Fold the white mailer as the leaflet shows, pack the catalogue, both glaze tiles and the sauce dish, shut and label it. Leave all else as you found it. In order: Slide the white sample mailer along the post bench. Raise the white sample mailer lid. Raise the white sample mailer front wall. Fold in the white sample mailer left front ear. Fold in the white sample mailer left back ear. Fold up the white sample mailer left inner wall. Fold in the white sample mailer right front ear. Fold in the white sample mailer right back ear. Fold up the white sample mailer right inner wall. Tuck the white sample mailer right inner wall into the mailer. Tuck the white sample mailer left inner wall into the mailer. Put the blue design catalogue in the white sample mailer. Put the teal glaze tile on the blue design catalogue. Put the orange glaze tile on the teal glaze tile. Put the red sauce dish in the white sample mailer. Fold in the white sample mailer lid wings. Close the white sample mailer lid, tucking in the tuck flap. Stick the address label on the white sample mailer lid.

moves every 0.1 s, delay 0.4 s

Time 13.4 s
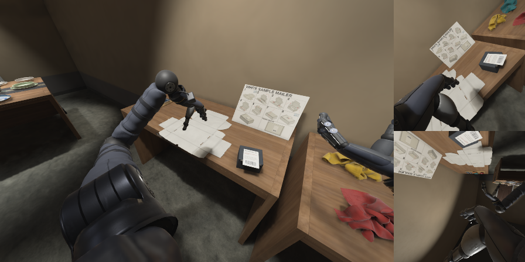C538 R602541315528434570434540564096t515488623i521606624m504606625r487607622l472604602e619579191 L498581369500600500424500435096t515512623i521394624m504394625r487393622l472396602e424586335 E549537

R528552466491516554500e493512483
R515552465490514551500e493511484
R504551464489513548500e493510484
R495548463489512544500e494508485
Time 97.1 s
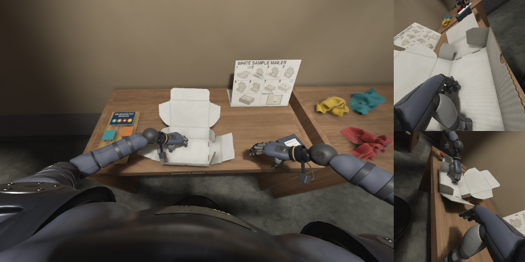C558 R576648304495600502420495559091t515494624i521598627m504601626r488601622l472601604e636568229 L472674332500600501410501457073t515498624i521411625m504411624r488409622l472408608e392605274 E508557

R470527503507521503500t500501500m500499500
R465520500511517505500t500506500m500498500
R460507497512513505500t500498499m500501500
R460496497513511507500m500501500
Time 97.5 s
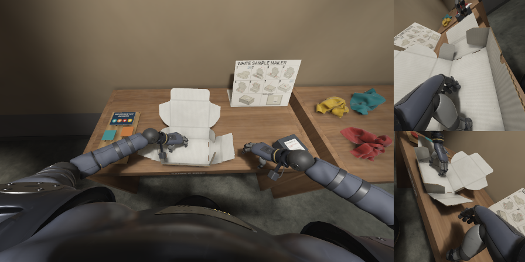C558 R565654307498600502444497583079t515500625i521594626m504594625r488594622l472596607e631581229 L472674332500600501410501457073t515498624i521411625m504411624r488409622l472408608e392604274 E508557

R464494497515511513500i500501500
R469498496515511518500
R472501495515511520500
R473503494515511520500
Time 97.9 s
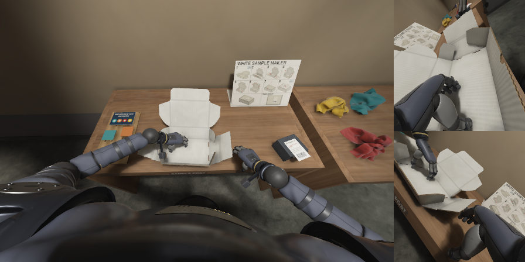C558 R550660306492598518466480592075t515503624i521593626m504593625r488594622l472595607e617602219 L472675332500600501410501457073t515498624i521411625m504411624r488409622l472408608e392605274 E508557

R473503494514511520500
R472503494513510518500
R472501497511509513500
R472498499508509510500
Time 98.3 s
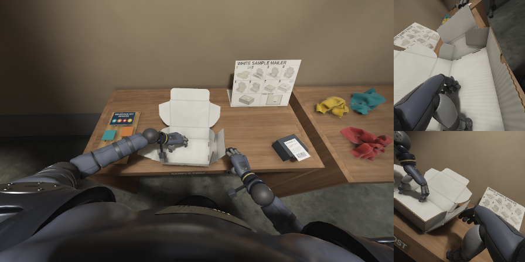C558 R536658305472586542490454588078t515500624i521594626m504593625r488594622l472595607e595614198 L472675332500600501410501457073t515499624i521411625m504411624r488409622l472408608e392605274 E508557

R472496500506509509500i501499499
R476497500505508507500
R486499502503504504500
R495500506501501501500
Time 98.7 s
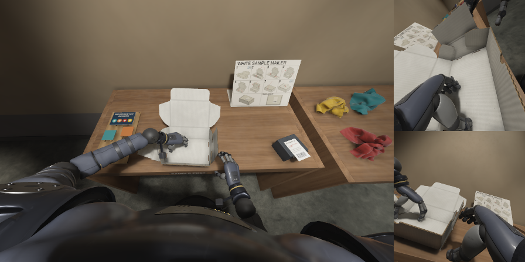C558 R524658302461569561515439578078t515500624i521594626m504593625r488594622l472595607e561616182 L472675332500600501410501457073t515498624i521410625m504411624r488409622l472408608e392605274 E508557

R500500517499500499500i501499501
R500500527498501498500i501500501
R499500532497501497500
R499500528497501497500
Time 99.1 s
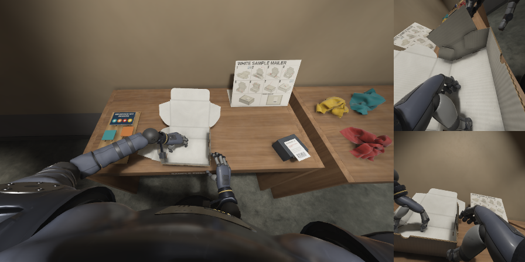C558 R516656302462562568527437572078t515500624i521593624m504593625r488594622l472595607e540613180 L473675332500600501410501457073t515498624i521410625m504410624r488409622l472408608e392605274 E508557

R499501518
R497502508498499496500t500503501
R492502505496497487500
R488502506494495478500
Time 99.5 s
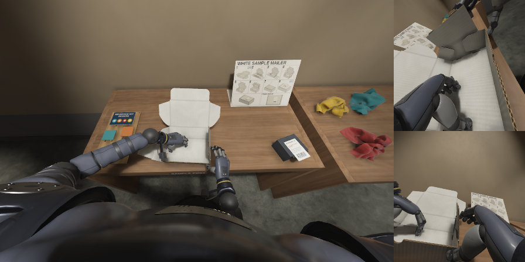C558 R516656312464565567526438574079t515499624i521593625m504593625r488594622l472595607e539617187 L472675332500600501410501457073t515498624i521410625m504410624r488409622l472408608e392605274 E508557

R486504507493494476500t500503501e507507509
R487506507492495479500e516510514
R489507508490496482500e521512518
R492508507491497486500t500501500l500501500e517511518
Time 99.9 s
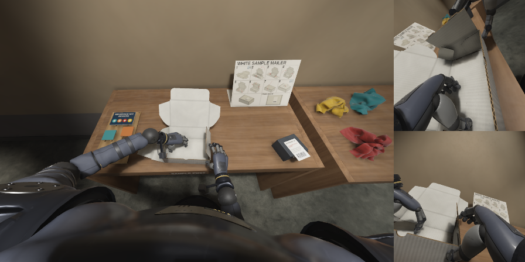C558 R515656314472572564516438577079t515499624i521593625m504593625r488594622l472595607e539619190 L472675332500600501410501457073t515498624i521410625m504411624r488409622l472408608e392605274 E508557

R495507505t500505501i501497501m500499500r500494500l500494502
R497505504498499498500t501508501i500496501m500498500
hold
R499504503i501496500
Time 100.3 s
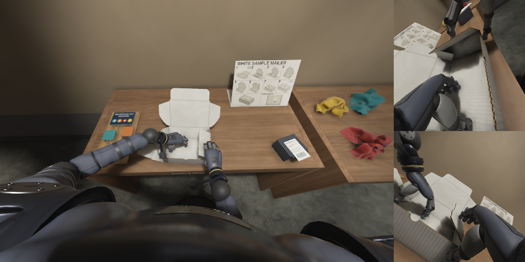C558 R511658316490584553494446584080t515498625i520593625m504593625r488594622l472596607e544622195 L472675332500600501410501457073t515498624i521410625m504411624r488409622l472408608e392605274 E508557

R499504503499500499500 L496510498
L496487498
L496462498
Rm500499500r500499500 L499442502t500501500
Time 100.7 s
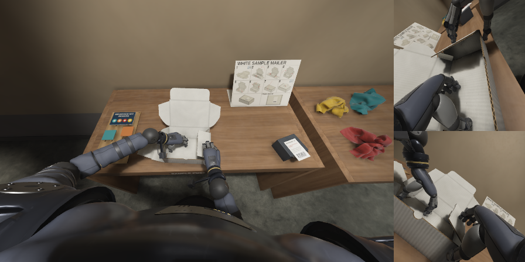C558 R511658316493586551492449585078t514499625i520593626m504592625r488588622l473586610e546624197 L472674332500600501410501457073t515498624i521410625m504410624r488409622l472408608e392605274 E508557

Rt500505500i500495501l499503499 L498441500t500501500
Rt500504500 L491447501500500500500
Rt500502500r500499500 L480458503500500499500
Rt500500499i500495500l499502499 L464472505500500498500
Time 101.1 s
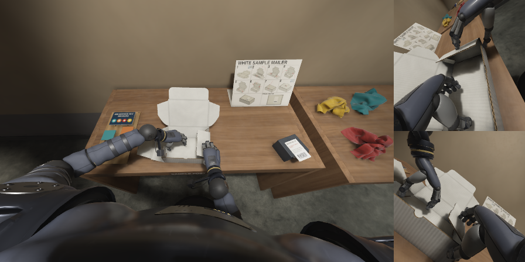C558 R511658315494586551492449586075t515502625i521594625m504592625r488588622l473586610e546623196 L471664330498600499410498457072t515497624i521410625m504410625r488409622l472408608e389602272 E508557

Rt500499500i500496500 L451482507501500497500
Ri500496500r500499500 L444488507501500496500
Ri500495500m500499500r500498500l500502499 L442491508501500496500
Ri500498501m500502500r500507500l499511497 L441492508501500497500
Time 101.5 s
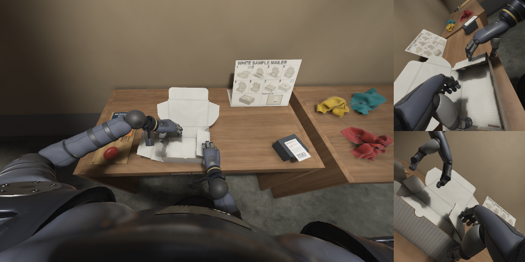C558 R510658315493586551491449586074t515503625i521594625m504591625r488587622l473586610e546623196 L465643331499600500410499457072t515497624i521410625m504410626r488409622l472408607e382592275 E508557

Ri500495501m500499500r500503500l499509497 L442493510502500497500
Rr500498500l499501499 L444497514502499496500
Rm500499500l500497500 L447503520502497496500
L451510527501495496500
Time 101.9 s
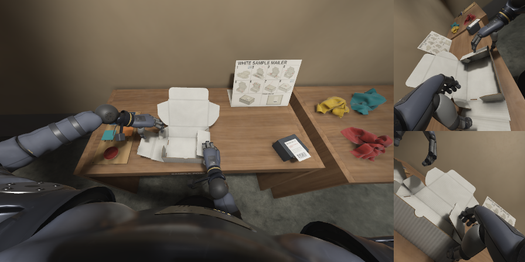C558 R511658315494586551492449585075t515502625i521594625m504590625r488586622l473584611e546623196 L442638334504600502410505457072t515497624i521410625m504410626r488409622l472408607e370574266 E508557

L459513527501495496500
Ri501496500 L477509516501497498500
L493503505
hold
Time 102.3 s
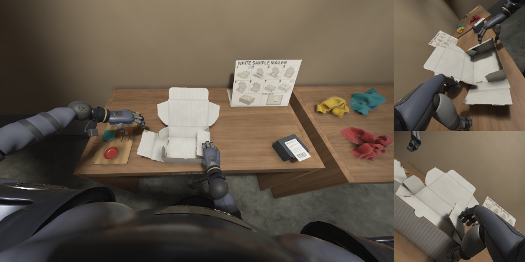C558 R511658315494586551492449585075t515502625i520594625m504590625r488586622l473584611e546623196 L418637341510599505412511455072t515497624i521410625m504410626r488409622l472408608e365564262 E508557

hold
hold
R500502500
L500501501
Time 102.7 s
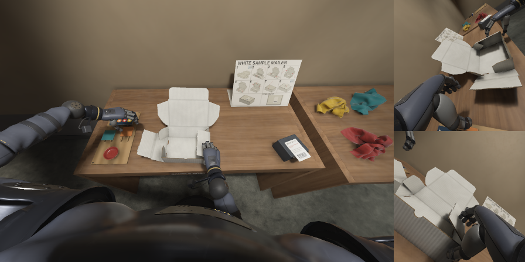C558 R511659315494586551492449586075t515502625i521594625m504590625r488585622l474583611e546623196 L409640347512599506414514451072t515497624i521410625m504410626r488409622l472408608e367569262 E508557

hold
hold
hold
Lt501499500i500498500m500499500l501503501
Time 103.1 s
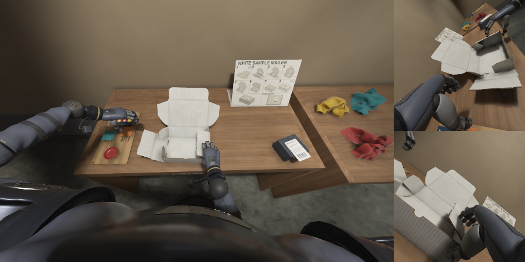C558 R511659315494586551492449586075t515502625i521594625m504590625r488585622l474583611e546623196 L409640347512599506414514451072t515497624i521410625m504410626r488409622l472408608e367569262 E508557

Lt521491501i501488498m500493500r500498500
Lt547464493i503472491m500476499r499486499l499499500
Lt554439475i504458480m500459493r498472495l495488495
Lt531424458i504466480m500449478r496458483l490475485
Lt492430456i503477482m500468483r496464479l489472479
Lt480457472i502490490r497481486
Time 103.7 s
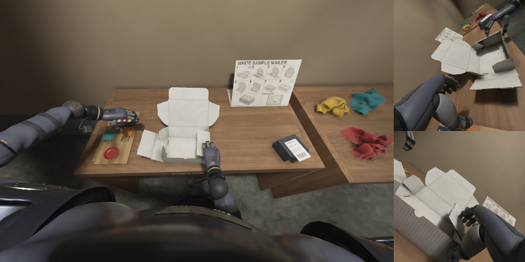C558 R511659315494586551492449586075t515502625i521594625m504590625r488585622l474583611e546623196 L409640347512599506414514451073t521495625i521406625m504408626r488408622l473410608e367570263 E508557

Lt484482489i501494494m500493493r499491491
Lt493496499r499495495l499498497
L501506505
L502523518t498499500l500499499
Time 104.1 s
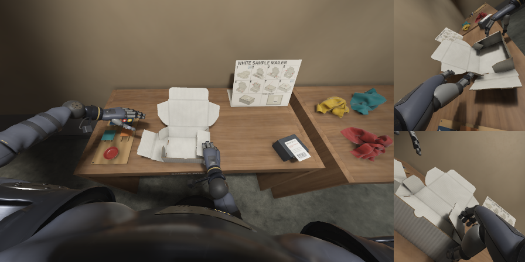C558 R511659315494586551492449586075t515502625i521594625m504590625r488585622l474584611e546623196 L409640347512599506414514451041t574415585i526362603m504354609r484365607l463386595e367570263 E508557

L504539530t501500500
L506545536
L506545536l500500499
L506545535t499499500l500499499
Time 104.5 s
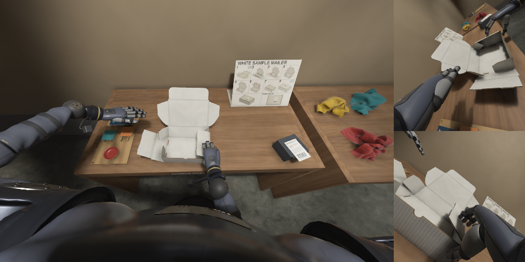C558 R511659315494586551492449586075t515502625i521594625m504590625r488585622l473584611e546623196 L409641348512599506414514451030t557397575i527356597m504347603r482355598l460378586e368571263 E508557

L507543533l501500500
L509535526501501501500l500501501
L511527521501502500500t501500500l500501501
L515521517501503500500t501500500
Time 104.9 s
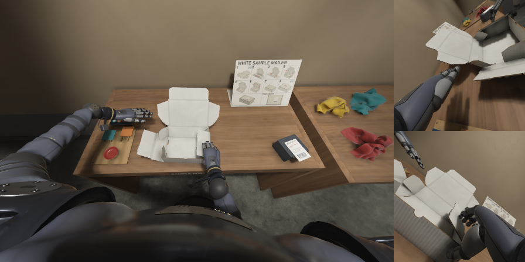C558 R511659315494586551492449586075t515502625i521594625m504590625r488585622l473584611e546623196 L411659362513599506414514451030t557397574i527356597m504347602r482355598l460377585e381590276 E508557

L533514511501507499500t499500500
L550508505501511499500t501500500
L558504502501512499500t499500500
L557502500501512499500
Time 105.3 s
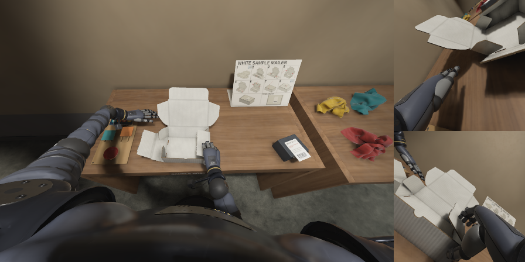C558 R511659315494586551492449586075t515502625i521594625m504590625r488585622l473584611e546623196 L415674373513599506413514453029t556396574i527356597m504347602r482355598l460377586e400597293 E508557

L553500496500512499500e514503504
L545496492500511499500e505503500
L528490486500510499500e490505490
Rl499502499 L514485480500510499500t501500500
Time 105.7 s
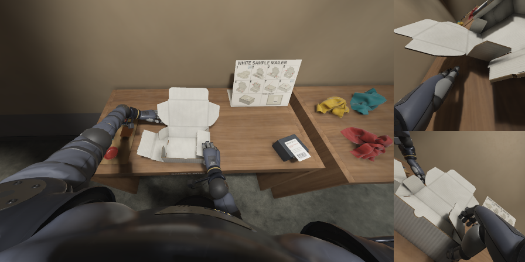C558 R511659315494586551492449586075t515502625i521594625m504590625r488585622l473584611e546623196 L434678376516599506408517466030t557396574i527356597m504347602r482355598l460377585e414598301 E508557

R500504499498499500500l499502499 L506486477500509499500
R501507499496499499500 L504489477500509499500t499500500
R502508499495499499500 L503493478499508500500t500499500
R502508499496499499500l499504498 L502497481499506501500t501500500
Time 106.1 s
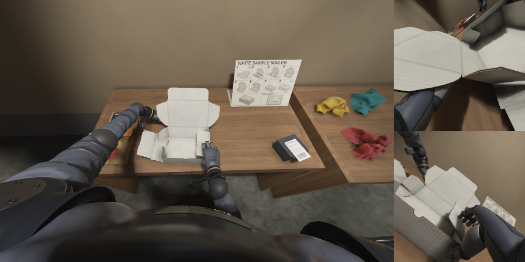C558 R510659315493586551492449586075t515502625i521594625m504590625r488585622l473584611e546623196 L453677373517598503403518482029t555396574i527356597m504347602r482355598l460377585e416600300 E508557

R501508499496499499500e511503507 L501499489t501500500
R501508499495499499500t500500499e512504508 L500500496500501500500t503501500
Re509503506
Lt504501499
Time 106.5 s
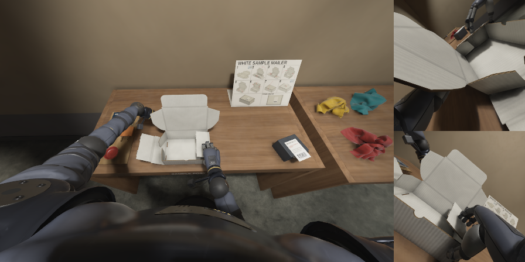C558 R511660315494588547490452587075t515502625i522593625m504591625r488585622l473583611e549624198 L455672364518598501402518495029t553396575i527356597m504347602r482355598l460377585e407601294 E508557

Ri499501500m500500501r500509500l499512496 Lt505501500
hold
Lt505502500
Rt500499501 Lt505502500
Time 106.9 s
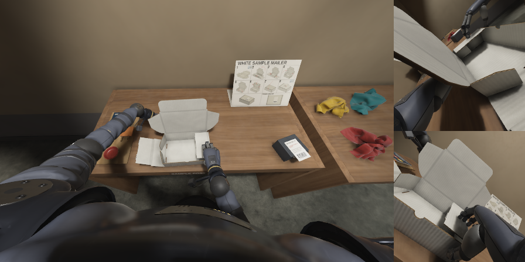C558 R511661315494589544489455589076t515502624i522592625m504593625r488585622l473583611e552625200 L455671361517598500402517497028t553395575i527356597m504347602r482355598l460377585e405601293 E508557

R501505500 Lt504501500
R502505500497498499500 L496500501500499500500
R505504502494488498500i500500501 L478497500500489500500
R510504503490477497500 L457493499500479501500
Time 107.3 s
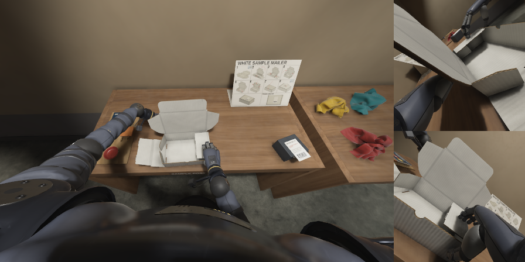C558 R511661315494589544489455589077t515502624i521593625m504594625r488594622l473592608e552625200 L455672361517598500402517497029t555396574i527356597m504347602r482355598l460377585e405601293 E508557

R513504504489469497500m500498501 L444489498500481501500t499499500e460487472
R513505506490466496500m500497501 L442487497500487501500t497499500e466483478
R511507508491467496500 L440487497500491501500e471482481
R510508508493470497500m501497502 L441487495499492501500
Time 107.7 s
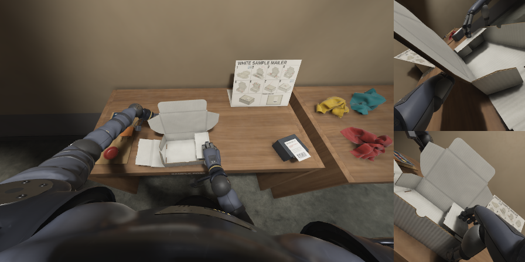C558 R512661315492590542482457589078t515500625i521594625m504595625r488594622l473593608e560627204 L452671361517598501402517491030t558397574i527356597m504347602r482355598l460377585e403601290 E508557

R508509507494473498500i501499500 L448487494499492501500
R506509507495475498500 L457488493500493501500t497499500
R506510507495479497500m502499503 L467490494500494501500t499499500
R505510504495488497500 L481495497t501500500
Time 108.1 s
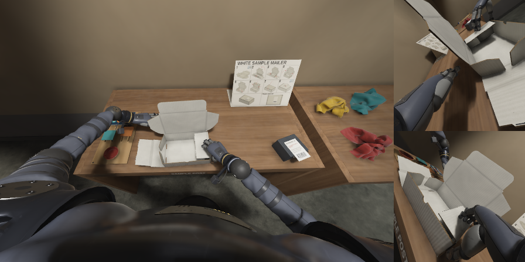C558 R515660317481594527442467574078t515500625i521594626m503593624r488594622l473593608e597619232 L427665359515599505406516469030t557397574i527356597m504347602r482355598l460377585e387595280 E508557

R503510501m502501503 L494499500499499500500
Ri499500500
Lt501500500
hold
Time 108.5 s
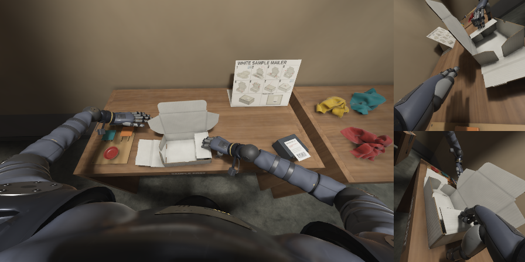C558 R518660321474595518419469549077t515500625i522593626m503592624r488594622l473593608e612601256 L408660356513599506410514459029t554396574i527356597m504347602r482355598l460377585e379589273 E508557

Lt499500500
Rm500500502 L500502502t497499500
Lt496499500
L499502502t499500500
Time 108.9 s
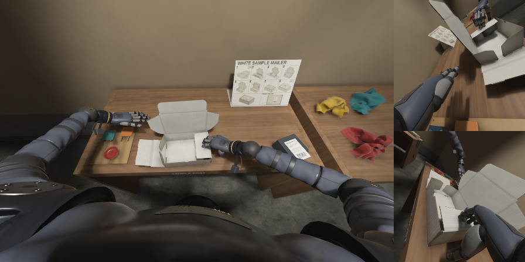C558 R518660321474595516417469547078t515500625i521593626m505593625r488594622l473593608e613599259 L406659356513599506410514458029t556396574i527356597m504347602r482355598l460377585e378588273 E508557

Rm499500502
hold
Rt500499500m499499502r500499500l500498501 Lt501500500
R499510500497497497500t500508500i500492500m499490501r500490500l500489502 L493492489500495499500
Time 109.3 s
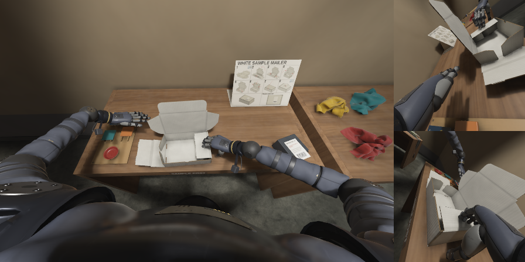C558 R518660321473595516417469547078t515500625i521593626m505593625r488594622l473593608e613598259 L407659356513599506410514458029t554395574i527356597m504347602r482355598l460377585e379588273 E508557

R499510502497494497500t500510499i500490499m500488500r500488500l500488501 L484479471501489499500
R500510502497494497500i500490499m500488500r500489500l500488500 L483474465501488499500e465450460
R501510500496496497500t500509500i500489500m500488501r500488500l500490500 L490479471501490499500e475449476
R501510500496496497500t500511500i500487500m500488501r500488500l500494500 L495484478500492498500e483450486
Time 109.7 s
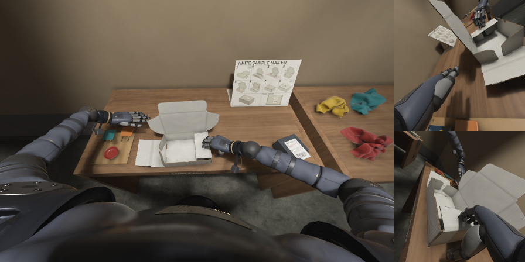C558 R518660321473595516417469547078t515500625i521593626m504593625r488594622l473593608e613598259 L406659356513599506410514458029t555396574i527356597m504347602r482355598l460377585e379588273 E508557

R502511500497496498500t500511500i500488500m501488501r500489500l500495500e498495511 L496486481500493498500e489449495
R504512499497496497500t500510500i500488500m501488501r500494500l500496500e498494510 L496486481500494499500
R505513499496495497500t500503500i500489500m500488500r500494500 L497490486500495500500
R503512500496494497500t500503500i500494500m500488500 L499496494
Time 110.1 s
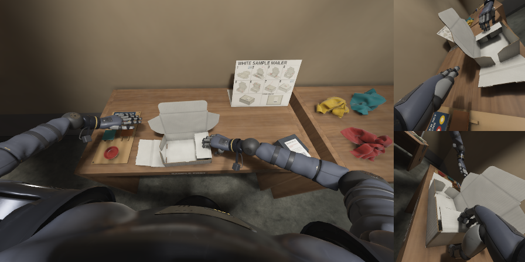C558 R518660322472595514414469541059t515511624i521583625m503587625r488580622l473577609e614595265 L401651344513599509418516445029t555396574i527356597m504347602r482355598l460377585e367571260 E508557

R502512501497492497500t500500499i500497499m500495499e494500509
R502512502497492498500t500510498i500492498e493502508
R502511502497492498500t502522494i500486496m501493498
R502511503497492498500t503532489i500479495m501490498
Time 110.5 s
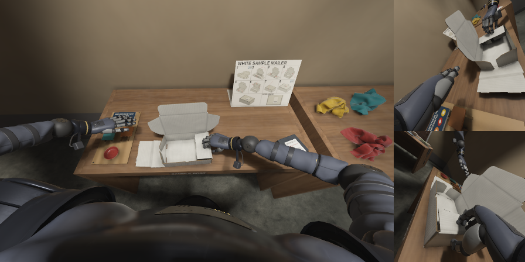C558 R517659323471595513412469535039t515523624i521574626m504579626r488573622l472571609e613592268 L399645335513599511424517438029t555396574i527356597m504347602r482355598l460377585e363550259 E508557

R501510504497492498500r499500501l500499500
R500510504498492499500t502521492i499482495r499499501l500498500
R499510505498491499500t501519493i499483496r499497500l500497500
R497510504498491498500t500514495i499485496r500496500l500497500
